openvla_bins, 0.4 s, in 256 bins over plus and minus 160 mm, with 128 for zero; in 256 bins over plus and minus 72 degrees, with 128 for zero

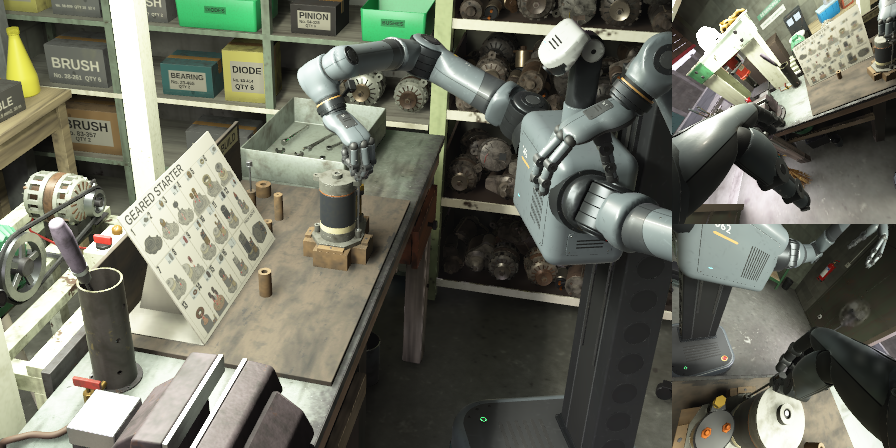R 47 -114 1860, 3 88 47, 64 34 -69, 9, tips 17 35 124, 25 62 125, 6 59 125, -13 40 67. L 373 -73 1335, 1 87 49, 100 -5 7, 96, tips 17 13 122, 29 -106 123, 6 -107 125, -18 -107 121. Base. Camera 1848, -1 -87 -49

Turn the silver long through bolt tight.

130 129 127 128 194 166 0 129 135 125 128 125 127 128 125 126 128 128 125 128 128 128 128 128 128 255 128 128 128 128 128 128 128 128 128 128 128 128 128 128 128
